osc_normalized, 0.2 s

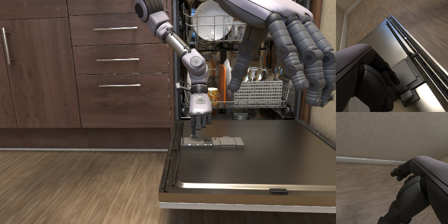R 622 -32 495, 0 0 -100, 100 -1 0, 96, tips 15 -12 123, 26 105 124, 5 106 125, -16 106 122, -40 102 103. L 163 327 242, -6 7 -100, -68 73 9, 0, tips 21 -44 81, 21 -50 125, 5 -43 75, -11 -40 66, -27 -38 59. Base. Camera 781 -357 553, -72 65 -25, 67 74 -3

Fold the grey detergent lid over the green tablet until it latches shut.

[0.000, 0.000, 0.000, 0.000, 0.000, 0.000, -1.00, 0.000, 0.000, 0.000, 0.000, 0.000, 0.000, 0.000, 0.000, 0.000, 0.000, 0.000, 0.000, 0.000, 0.000, 0.000, 0.091, -0.010, 0.219, 0.057, 0.047, 0.032, 1.00, 0.000, 0.000, 0.000, -0.002, 0.015, -0.004, 0.000, 0.000, 0.000, 0.000, 0.000, 0.000, 0.000, 0.000, 0.000, -0.001, 0.002, 0.001]
